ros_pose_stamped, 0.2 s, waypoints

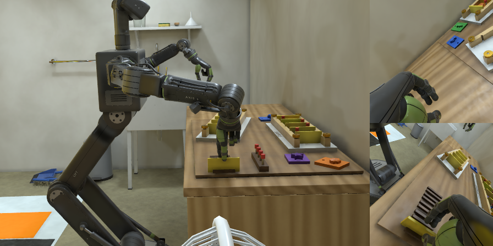R 400 -523 67, 1 0 -100, -1 100 0, 17, tips 15 30 124, 24 63 125, 6 63 125, -10 40 66, -21 39 60. L 367 462 185, 0 0 -100, -100 8 0, 16, tips 15 -31 124, 24 -62 125, 6 -62 125, -10 -40 66, -21 -39 59. Base. Camera 311 -1806 445, -2 98 -21, 100 2 -3
right_pose: {position: {x: 0.4002, y: -0.5229, z: 0.0666}, orientation: {x: -0.006, y: 1.000, z: -0.001, w: 0.003}}
right_gripper: {position: 0.0172}
right_thumb: {thumb_x: 0.0146, thumb_y: 0.0304, thumb_z: 0.1239}
right_index: {index_x: 0.0236, index_y: 0.0626, index_z: 0.1255}
right_middle: {middle_x: 0.0064, middle_y: 0.0627, middle_z: 0.1251}
right_ring: {ring_x: -0.0096, ring_y: 0.0399, ring_z: 0.0662}
right_little: {little_x: -0.0211, little_y: 0.0386, little_z: 0.0600}
left_pose: {position: {x: 0.3673, y: 0.4617, z: 0.1852}, orientation: {x: 0.678, y: -0.735, z: -0.001, w: 0.000}}
left_gripper: {position: 0.0161}
left_thumb: {thumb_x: 0.0149, thumb_y: -0.0310, thumb_z: 0.1243}
left_index: {index_x: 0.0240, index_y: -0.0619, index_z: 0.1248}
left_middle: {middle_x: 0.0063, middle_y: -0.0624, middle_z: 0.1250}
left_ring: {ring_x: -0.0097, ring_y: -0.0399, ring_z: 0.0664}
left_little: {little_x: -0.0215, little_y: -0.0392, little_z: 0.0593}
base: {forward: 0.0000, left: 0.0000, turn_left: 0.000}

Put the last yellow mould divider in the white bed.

right_pose: {position: {x: 0.3999, y: -0.5229, z: 0.0576}, orientation: {x: -0.006, y: 1.000, z: -0.001, w: 0.004}}
right_gripper: {position: 0.0121}
right_thumb: {thumb_x: 0.0146, thumb_y: 0.0344, thumb_z: 0.1239}
right_index: {index_x: 0.0236, index_y: 0.0576, index_z: 0.1255}
right_middle: {middle_x: 0.0064, middle_y: 0.0578, middle_z: 0.1251}
right_ring: {ring_x: -0.0097, ring_y: 0.0398, ring_z: 0.0661}
right_little: {little_x: -0.0208, little_y: 0.0386, little_z: 0.0600}
left_pose: {position: {x: 0.3673, y: 0.4615, z: 0.1853}, orientation: {x: 0.678, y: -0.735, z: -0.001, w: 0.001}}
left_thumb: {thumb_x: 0.0147, thumb_y: -0.0310, thumb_z: 0.1243}
left_middle: {middle_x: 0.0062, middle_y: -0.0618, middle_z: 0.1252}
left_ring: {ring_x: -0.0097, ring_y: -0.0399, ring_z: 0.0667}
left_little: {little_x: -0.0213, little_y: -0.0393, little_z: 0.0593}
